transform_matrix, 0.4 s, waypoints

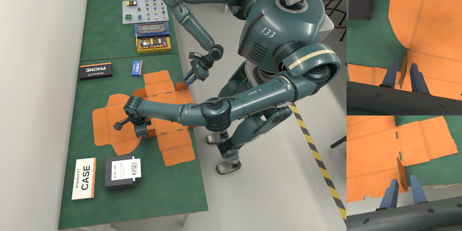R 323 -121 63, 63 2 -78, 2 -100 -1, 26. L 586 114 67, -4 0 -100, 0 -100 0, 26. Base. Camera 566 575 952, -12 -50 -86, -97 24 0
right matrix: 0.776 0.018 0.630 0.323 0.008 -1.000 0.018 -0.121 0.630 -0.009 -0.776 0.063; gripper: 0.026
left matrix: 0.999 0.000 -0.045 0.586 0.000 -1.000 0.004 0.114 -0.045 -0.004 -0.999 0.067; gripper: 0.026
base: 0.000 0.000 0.000

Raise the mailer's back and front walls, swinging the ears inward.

right matrix: 0.776 0.014 0.630 0.323 0.008 -1.000 0.013 -0.122 0.630 -0.004 -0.776 0.063; gripper: 0.000
left matrix: 0.999 0.001 -0.043 0.587 0.001 -1.000 0.004 0.115 -0.043 -0.004 -0.999 0.066; gripper: 0.000
